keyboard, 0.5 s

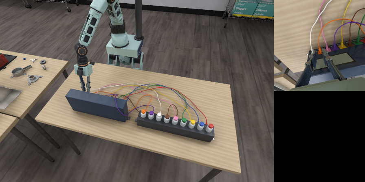R -374 820 737, -9 95 -28, 96 1 -27, 22. Base. Camera 936, -2 75 66, 100 3 0

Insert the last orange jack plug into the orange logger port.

> d10 r90 w38 k1 z30
